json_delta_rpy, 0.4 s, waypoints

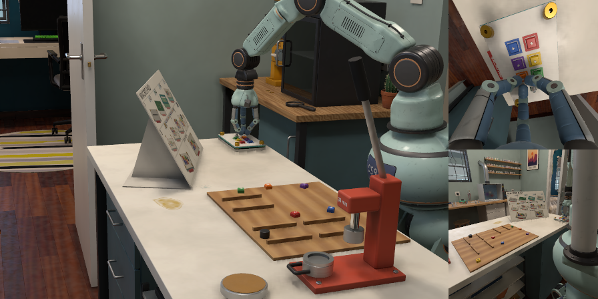R 293 -514 47, -1 0 -100, 72 -70 -1, 6, tips 0 -11 147, 10 5 147, -10 6 146. Base. Camera 1094 1587 590, -32 -91 -26, -95 32 2

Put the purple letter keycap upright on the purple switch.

{"arm": {"position": {"x": -2.4, "y": -6.1, "z": 16.5}, "rotation": {"roll": -0.1, "pitch": -0.1, "yaw": 0.0}, "grip": 0.21, "thumb": {"thumb_x": 0.0, "thumb_y": -12.0, "thumb_z": 0.0}, "index": {"index_x": 10.7, "index_y": 6.2, "index_z": -0.6}, "middle": {"middle_x": -10.5, "middle_y": 5.8, "middle_z": 0.1}}}
